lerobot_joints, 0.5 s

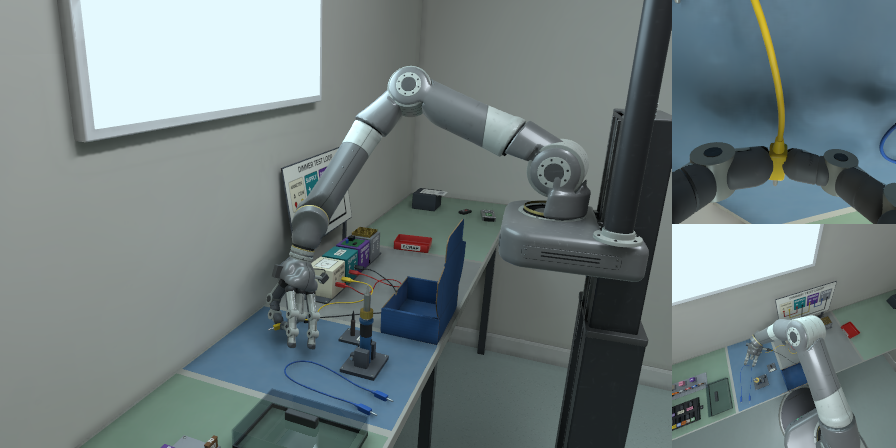R joints 9 62 28 95 -27 19 -126, 657 207 844, 16 32 -93, -82 57 6, 5, tips 0 -19 157, 30 95 176, 0 9 160, -30 99 175. Torso joints 870. Base. Camera 135 1336 1506, 31 -90 -30, -94 -33 2
{"j1.pos": 9.3, "j2.pos": 62.0, "j3.pos": 28.3, "j4.pos": 94.9, "j5.pos": -27.4, "j6.pos": 19.4, "j7.pos": -125.6, "grip.pos": 4, "thumb_x.pos": 0.0, "thumb_y.pos": -19.4, "thumb_z.pos": 156.8, "index_x.pos": 30.3, "index_y.pos": 95.0, "index_z.pos": 175.7, "middle_x.pos": 0.0, "middle_y.pos": 9.2, "middle_z.pos": 160.5, "ring_x.pos": -30.3, "ring_y.pos": 99.0, "ring_z.pos": 174.8, "t1.pos": 870.1, "forward.pos": 0.0, "left.pos": 0.0, "turn_left.pos": 0.0}

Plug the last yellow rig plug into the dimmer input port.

{"j1.pos": -13.0, "j2.pos": 49.2, "j3.pos": 3.4, "j4.pos": 101.7, "j5.pos": -26.0, "j6.pos": 14.2, "j7.pos": -102.3, "grip.pos": 0, "thumb_x.pos": 0.0, "thumb_y.pos": -1.4, "thumb_z.pos": 146.7, "index_x.pos": 30.3, "index_y.pos": 93.6, "index_z.pos": 176.4, "middle_x.pos": 0.0, "middle_y.pos": -19.8, "middle_z.pos": 138.5, "ring_x.pos": -30.3, "ring_y.pos": 95.4, "ring_z.pos": 176.4, "t1.pos": 870.0, "forward.pos": 0.0, "left.pos": 0.0, "turn_left.pos": 0.0}
